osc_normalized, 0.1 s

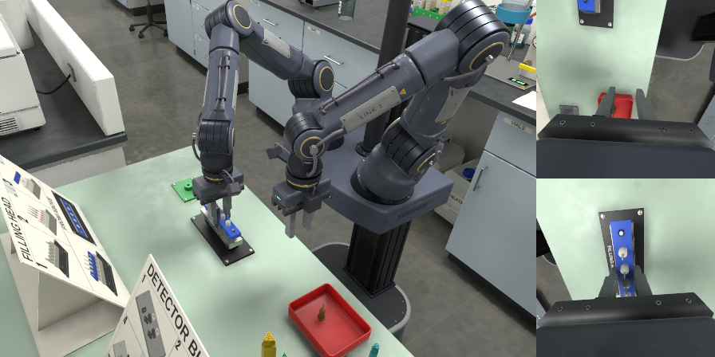R 486 35 70, 0 0 -100, 100 4 0, 25. L 398 231 152, 0 0 -100, -100 -4 0, 34. Base. Camera 803 746 778, -43 -67 -61, -85 52 2

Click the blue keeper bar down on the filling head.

[0.002, -0.006, 0.030, 0.000, 0.000, 0.000, 0.99, 0.004, 0.000, -0.002, 0.000, 0.000, 0.000, 0.39, 0.000, 0.000, 0.000]
